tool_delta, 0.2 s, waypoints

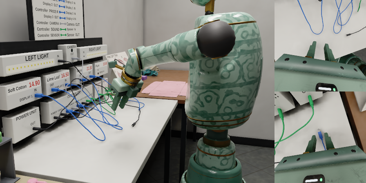R -74 365 1620, -46 87 19, 37 0 93, 28. L -70 267 955, -36 86 36, 71 0 71, 28. Base. Camera 425, 0 22 98, 100 0 0

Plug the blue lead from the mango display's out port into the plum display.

R497499517500501500500 L500500500 B500500500
